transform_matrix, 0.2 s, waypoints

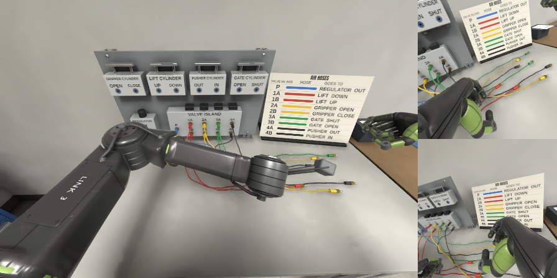R 412 -439 1086, 15 77 -62, 98 -18 1, 15, tips 17 25 106, 17 68 107, 6 43 74, -10 40 66, -21 39 59. L 361 -213 943, -5 -37 -93, -99 13 0, 15, tips 17 -25 106, 17 -68 108, 7 -43 74, -10 -40 66, -21 -39 60. Base. Camera 106 -4 1344, 76 -1 -65, -2 -100 0
right matrix: 0.106 0.983 0.150 0.412 0.614 -0.183 0.768 -0.439 0.782 0.011 -0.623 1.086; gripper: 0.015; thumb: 0.017 0.025 0.106; index: 0.017 0.068 0.107; middle: 0.006 0.043 0.074; ring: -0.010 0.040 0.066; little: -0.021 0.039 0.059
left matrix: -0.123 -0.991 -0.047 0.361 -0.918 0.132 -0.375 -0.213 0.377 -0.003 -0.926 0.943; gripper: 0.015; thumb: 0.017 -0.025 0.106; index: 0.017 -0.068 0.108; middle: 0.007 -0.043 0.074; ring: -0.010 -0.040 0.066; little: -0.021 -0.039 0.060
base: 0.000 0.000 0.000

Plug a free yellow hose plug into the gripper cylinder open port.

right thumb: 0.017 0.026 0.106; middle: 0.007 0.043 0.075
left index: 0.017 -0.069 0.108; ring: -0.010 -0.040 0.065
base: 0.003 -0.050 0.000
